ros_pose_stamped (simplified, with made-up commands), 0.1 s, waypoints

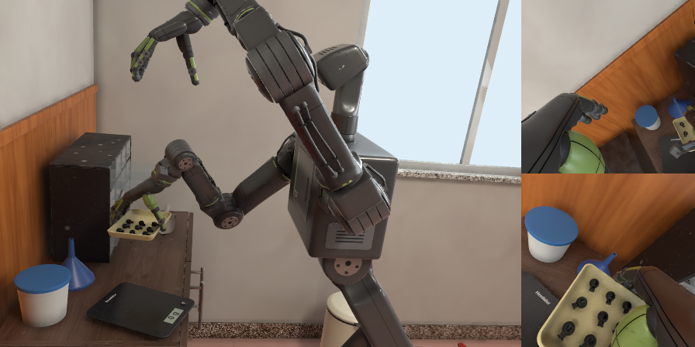R 495 -116 180, -3 8 -100, 98 -20 -4, 96, tips 15 -19 120, 21 113 120, 4 110 122, -12 110 120, -28 104 102. L 427 22 586, 0 0 -100, -100 0 0, 96, tips 15 12 123, 21 -106 124, 4 -106 125, -13 -107 122, -28 -104 102. Camera 359 994 686, -15 -95 -29, -99 12 10
right_pose: {position: {x: 0.4948, y: -0.1163, z: 0.1804}, orientation: {x: -0.776, y: -0.629, z: -0.015, w: 0.040}}
right_gripper: {position: 0.0960}
right_thumb: {thumb_x: 0.0154, thumb_y: -0.0191, thumb_z: 0.1196}
right_index: {index_x: 0.0210, index_y: 0.1128, index_z: 0.1205}
right_middle: {middle_x: 0.0040, middle_y: 0.1096, middle_z: 0.1225}
right_ring: {ring_x: -0.0122, ring_y: 0.1100, ring_z: 0.1201}
right_little: {little_x: -0.0280, little_y: 0.1044, little_z: 0.1018}
left_pose: {position: {x: 0.4266, y: 0.0219, z: 0.5860}, orientation: {x: 0.707, y: -0.707, z: -0.001, w: 0.000}}
left_gripper: {position: 0.0960}
left_thumb: {thumb_x: 0.0150, thumb_y: 0.0120, thumb_z: 0.1231}
left_index: {index_x: 0.0211, index_y: -0.1056, index_z: 0.1242}
left_middle: {middle_x: 0.0040, middle_y: -0.1062, middle_z: 0.1253}
left_ring: {ring_x: -0.0126, ring_y: -0.1069, ring_z: 0.1215}
left_little: {little_x: -0.0282, little_y: -0.1043, little_z: 0.1022}

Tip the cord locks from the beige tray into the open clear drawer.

right_pose: {position: {x: 0.5099, y: -0.1021, z: 0.2292}, orientation: {x: -0.799, y: -0.598, z: -0.025, w: 0.055}}
right_thumb: {thumb_x: 0.0117, thumb_y: -0.0019, thumb_z: 0.1236}
right_index: {index_x: 0.0208, index_y: 0.0950, index_z: 0.1264}
right_middle: {middle_x: 0.0039, middle_y: 0.1036, middle_z: 0.1235}
right_ring: {ring_x: -0.0124, ring_y: 0.1016, ring_z: 0.1223}
left_pose: {position: {x: 0.4266, y: 0.0216, z: 0.5859}, orientation: {x: 0.707, y: -0.707, z: 0.000, w: 0.000}}
